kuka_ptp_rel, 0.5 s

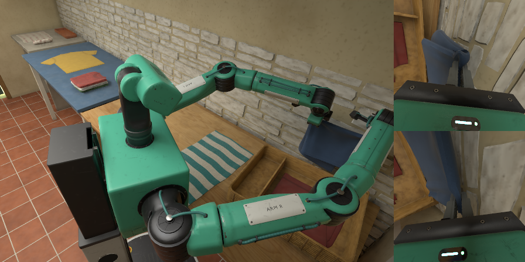R joints 97 16 -79 39 -92 63 -96, 920 -146 345, 56 32 -77, 67 37 64, 10. L joints 110 1 -107 55 76 -82 -7, 820 28 344, 56 30 -77, 68 37 64, 7. Torso joints 617. Base. Camera 1 -529 915, 32 72 -62, 93 -38 4

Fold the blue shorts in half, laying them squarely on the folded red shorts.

R: PTP_REL {A1 -3.52, A2 1.22, A3 -0.96, A4 2.74, A5 -1.19, A6 -3.59, A7 1.23}
R: GRIP(6.1)
L: PTP_REL {A1 -2.65, A2 0.57, A3 -2.31, A4 2.30, A5 -1.54, A6 2.72, A7 3.47}
L: GRIP(4.5)
